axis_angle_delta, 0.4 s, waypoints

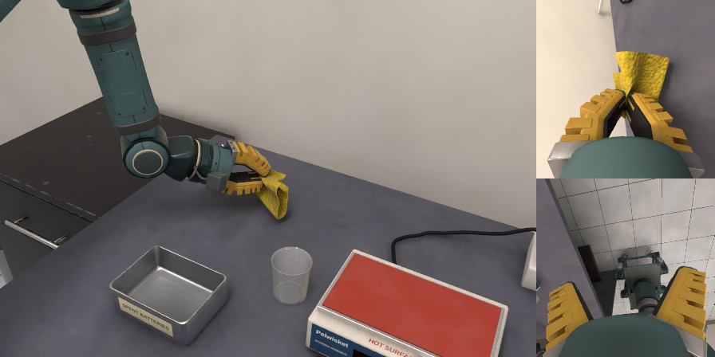R 529 76 263, 0 0 -100, 0 -100 0, 87. L 170 714 73, 63 68 -39, -25 -30 -92, 1. Camera 530 104 537, -41 73 -56, 87 50 2

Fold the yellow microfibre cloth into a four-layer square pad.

right position: 0.0 0.0 0.0
left position: -0.1 0.3 -0.8; rotation: 0.78 -0.60 -0.16 6.0
